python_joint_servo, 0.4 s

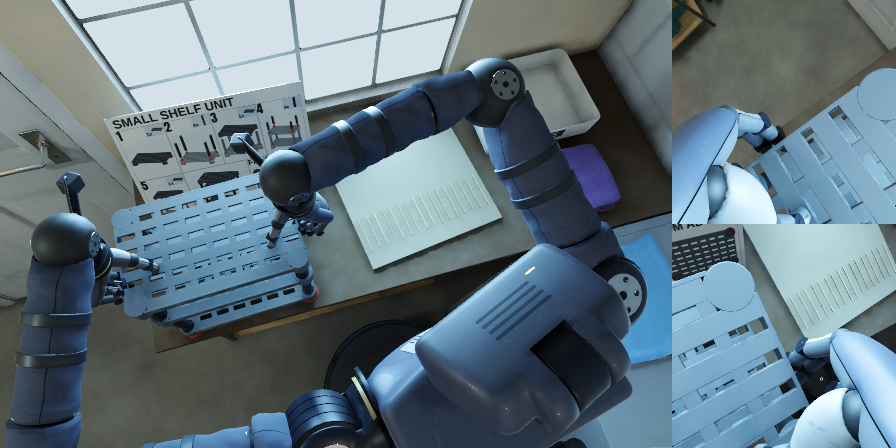R joints 113 -2 -90 90 111 -93 163, 392 141 1217, -17 51 -84, 27 -80 -54, 58, tips 15 10 125, 24 83 125, 6 83 126, -10 40 66, -21 39 59. L joints 121 75 -103 106 95 -107 108, 440 395 1219, -10 -48 -87, -16 -86 49, 51, tips 14 -20 124, 23 -88 125, 6 -84 125, -10 -43 56, -22 -42 51. Torso joints 809. Base. Camera 125 178 1976, 30 -15 -94, -45 -89 0
right.servo_j([1.969, -0.042, -1.579, 1.563, 1.945, -1.622, 2.838])
right.gripper.move(0.058)
right.move_thumb(0.015, 0.010, 0.125)
right.move_index(0.024, 0.083, 0.125)
right.move_middle(0.006, 0.083, 0.126)
right.move_ring(-0.010, 0.040, 0.066)
right.move_little(-0.021, 0.039, 0.059)
left.servo_j([2.119, 1.310, -1.800, 1.842, 1.656, -1.876, 1.890])
left.gripper.move(0.051)
left.move_thumb(0.014, -0.020, 0.124)
left.move_index(0.023, -0.088, 0.125)
left.move_middle(0.006, -0.084, 0.125)
left.move_ring(-0.010, -0.043, 0.056)
left.move_little(-0.022, -0.042, 0.051)
torso.move(0.809)
base.move(0.000, 0.000, 0.000)

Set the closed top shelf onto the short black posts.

right.servo_j([1.968, -0.045, -1.581, 1.560, 1.939, -1.619, 2.835])
right.gripper.move(0.055)
right.move_index(0.024, 0.078, 0.125)
left.servo_j([2.116, 1.308, -1.803, 1.854, 1.647, -1.874, 1.898])
left.gripper.move(0.049)
left.move_thumb(0.015, -0.017, 0.125)
left.move_index(0.023, -0.085, 0.125)
left.move_middle(0.006, -0.083, 0.125)
left.move_ring(-0.010, -0.042, 0.058)
left.move_little(-0.022, -0.042, 0.053)
